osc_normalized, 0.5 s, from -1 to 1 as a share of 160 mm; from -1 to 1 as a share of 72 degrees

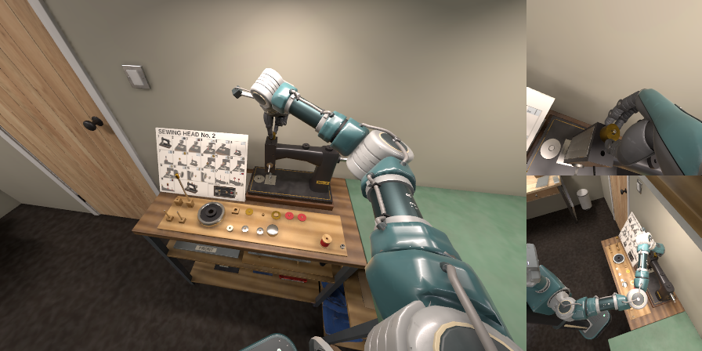R 686 -274 299, 0 0 -100, 76 -64 0, 17, tips 11 30 123, 25 60 125, 6 64 125, -10 43 56, -22 42 50. Base. Head -21 44. Camera 133 -32 651, 67 -25 -69, -35 -94 0

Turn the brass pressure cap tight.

[0.009, -0.001, -0.007, -0.001, -0.002, -0.140, 1.00, 0.010, -0.001, 0.001, -0.006, -0.008, -0.006, 0.000, 0.000, 0.000, 0.000, 0.000, 0.000, 0.000, 0.000, 0.000, 0.000, 0.000, 0.000, 0.000, 0.000]
